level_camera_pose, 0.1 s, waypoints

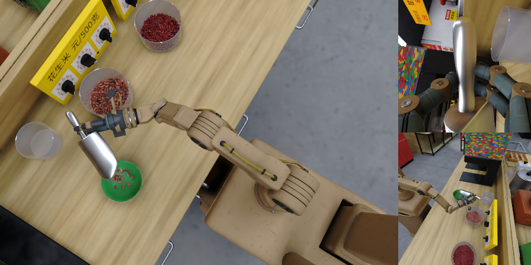R -321 849 174, -97 -6 -24, -10 98 15, 10, tips 0 -11 120, 10 15 122, -10 11 121. Camera 1842, 0 98 19, 100 0 0
R420712294403494476490598515010t500500500i500500500m500500500

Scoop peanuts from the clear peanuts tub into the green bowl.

R420705299402492482486593533000t500522487i500479491m500482490
